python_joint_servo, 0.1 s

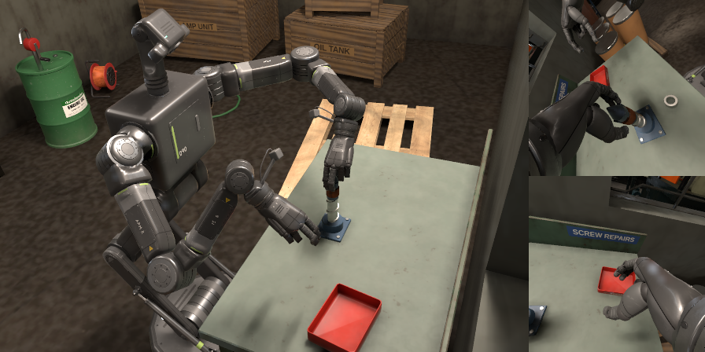R joints 44 26 -24 119 30 -104 65, 501 -153 240, 14 38 -91, 94 -34 0, 65, tips 15 7 124, 23 87 126, 6 87 125, -10 40 66, -21 39 60. L joints 95 44 -96 91 119 -60 -48, 480 128 191, -1 1 -100, -6 100 1, 47, tips 15 -15 124, 23 -78 125, 6 -78 125, -10 -40 66, -21 -39 59. Torso joints 316. Base. Camera 870 -956 1072, -40 70 -59, 89 44 -8
right.servo_j([0.776, 0.458, -0.410, 2.086, 0.520, -1.809, 1.138])
right.gripper.move(0.065)
right.move_thumb(0.015, 0.007, 0.124)
right.move_index(0.023, 0.087, 0.126)
right.move_middle(0.006, 0.087, 0.125)
right.move_ring(-0.010, 0.040, 0.066)
right.move_little(-0.021, 0.039, 0.060)
left.servo_j([1.650, 0.767, -1.675, 1.582, 2.074, -1.043, -0.839])
left.gripper.move(0.047)
left.move_thumb(0.015, -0.015, 0.124)
left.move_index(0.023, -0.078, 0.125)
left.move_middle(0.006, -0.078, 0.125)
left.move_ring(-0.010, -0.040, 0.066)
left.move_little(-0.021, -0.039, 0.059)
torso.move(0.316)
base.move(0.000, 0.000, 0.000)

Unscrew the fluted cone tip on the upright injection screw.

right.gripper.move(0.066)
right.move_thumb(0.015, 0.006, 0.124)
right.move_index(0.024, 0.087, 0.126)
left.servo_j([1.583, 0.622, -1.577, 1.340, 2.188, -1.390, -1.355])
left.move_ring(-0.010, -0.040, 0.065)
left.move_little(-0.021, -0.039, 0.060)
